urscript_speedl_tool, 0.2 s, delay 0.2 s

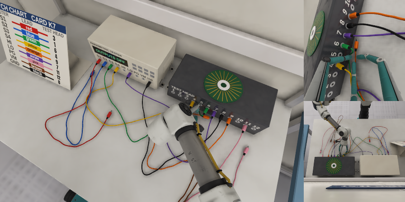R 187 707 290, 54 70 46, -54 71 -45, 18, tips 0 -15 200, 13 8 199, -14 6 199. Base. Camera 724, 0 89 45, 100 0 0

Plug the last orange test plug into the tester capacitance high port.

speedl(in_tool([-0.002, 0.005, 0.001, 0.00, 0.00, 0.00]), a=5)
rq_move(250)
set_thumb([0.000, 0.024, -0.001])
set_index([-0.016, -0.014, 0.000])
set_middle([0.014, -0.007, 0.003])
set_base([0.000, 0.000, 0.00])
